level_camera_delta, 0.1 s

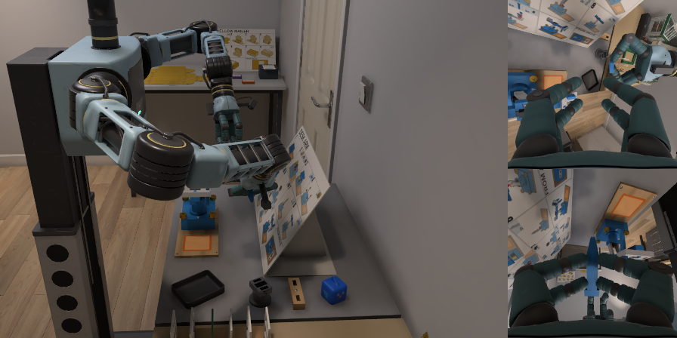R -5 550 1045, -22 71 67, -95 1 -32, 9, tips 19 -12 108, 19 13 108, -19 12 109, -19 -13 109. L -52 475 1136, 17 80 -58, 22 -60 -77, 29, tips 19 22 130, 19 -23 130, -19 -22 130, -19 22 130. Base. Camera 1572, 1 43 90, 100 -2 0

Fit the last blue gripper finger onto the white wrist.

R500500500500500500491t500503498i500495497m500495497r500505497 L507498464487495496497t500499500i500502500m500501500r500498500
